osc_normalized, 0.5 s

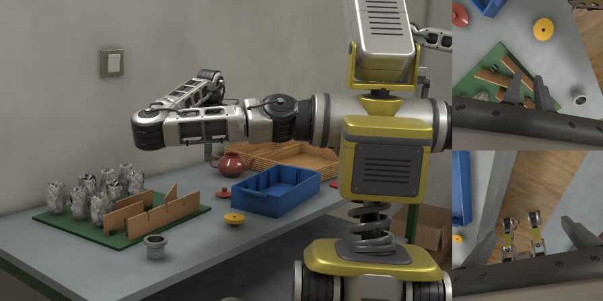R 384 -125 340, 0 0 -100, 0 -100 0, 110. L 266 409 197, 0 0 -100, -99 -12 0, 22. Base. Camera -1279 243 619, 96 7 -25, 8 -100 4

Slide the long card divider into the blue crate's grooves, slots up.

[0.000, 0.000, 0.000, 0.000, 0.000, 0.000, -1.00, -0.149, 0.254, -0.128, -0.004, 0.002, 0.575, 0.60, 0.000, 0.000, 0.000]
